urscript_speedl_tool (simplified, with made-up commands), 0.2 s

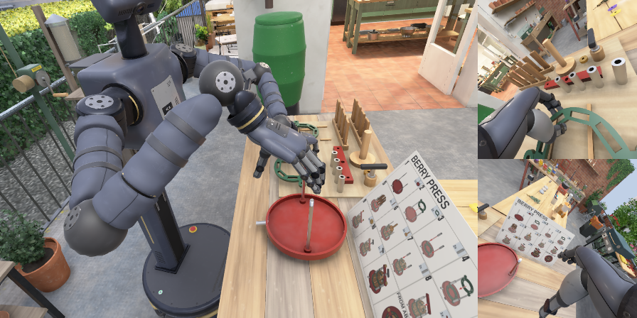R 60 359 414, 0 100 0, 96 0 -28, 96, tips 15 -12 123, 21 106 124, 4 106 125, -13 107 122, -28 104 102. L 212 677 883, 6 100 4, -90 8 -44, 20, tips 15 -29 124, 24 -64 125, 6 -64 124, -10 -42 56, -22 -41 51. Base. Camera 745, -6 59 80, 100 10 0

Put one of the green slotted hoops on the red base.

right: speedl(in_tool([0.000, 0.000, 0.000, 0.00, 0.00, 0.00]), a=5)
right: rq_move(0)
right: set_thumb([0.000, 0.000, 0.000])
right: set_index([0.000, 0.000, 0.000])
right: set_middle([0.000, 0.000, 0.000])
right: set_ring([0.000, 0.000, 0.000])
right: set_little([0.000, 0.000, 0.000])
left: speedl(in_tool([0.025, -0.008, -0.094, -0.01, -0.01, 0.02]), a=5)
left: rq_move(241)
left: set_thumb([0.000, 0.000, 0.000])
left: set_index([0.000, 0.000, 0.000])
left: set_middle([0.000, 0.000, 0.000])
left: set_ring([0.000, 0.000, 0.000])
left: set_little([0.000, 0.000, 0.000])
set_base([0.000, 0.000, 0.00])
